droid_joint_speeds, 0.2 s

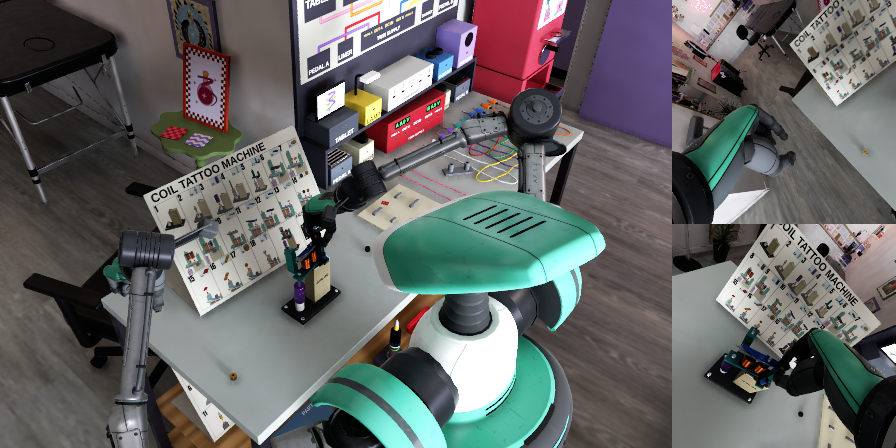R joints -27 133 40 126 81 -49 72, 469 -141 1070, 2 3 -100, 99 11 3, 4, tips 15 34 125, 16 60 126, 6 45 63, -10 43 56, -22 41 51. L joints 85 63 -42 112 78 -97 31, 473 261 1198, 0 1 -100, -98 17 0, 10, tips 15 -30 124, 15 -66 126, 7 -44 74, -10 -40 66, -21 -39 60. Torso joints 274. Base. Camera -223 566 1950, 51 -56 -65, -74 -67 0

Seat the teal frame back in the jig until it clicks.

[0.01, 0.00, -0.01, 0.00, -0.01, -0.02, 0.03, 1.00, 0.000, 0.000, 0.000, 0.000, 0.000, 0.000, 0.000, 0.000, 0.000, 0.000, 0.000, 0.000, 0.000, 0.000, 0.000, 0.00, 0.00, 0.00, 0.00, 0.00, 0.00, 0.00, 0.89, 0.000, 0.000, 0.000, 0.000, 0.000, 0.000, 0.000, 0.000, 0.000, 0.000, 0.000, 0.000, 0.000, 0.000, 0.000, 0.000, 0.000, 0.000, 0.00]
